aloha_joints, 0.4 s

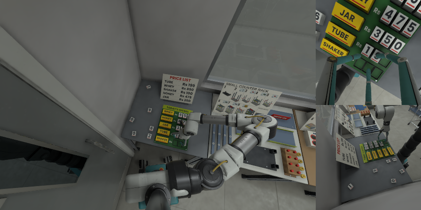R joints 84 67 -121 129 -117 57 -1, 289 -212 45, 5 12 -99, -35 -93 -13, 56, tips 0 -34 200, 29 17 200, -30 18 200. Torso joints 449. Base. Camera 41 -18 1154, 45 -5 -89, -12 -99 0
[1.468, 1.176, -2.105, 2.246, -2.037, 0.997, -0.022, 0.32, 0.000, -0.034, 0.200, 0.029, 0.017, 0.200, -0.030, 0.018, 0.200, 0.449, 0.000, 0.000, 0.000]

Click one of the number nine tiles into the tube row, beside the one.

[1.409, 1.107, -2.110, 2.196, -2.088, 0.992, 0.032, 0.32, 0.000, -0.034, 0.200, 0.030, 0.017, 0.200, -0.029, 0.017, 0.200, 0.449, 0.000, 0.000, 0.000]
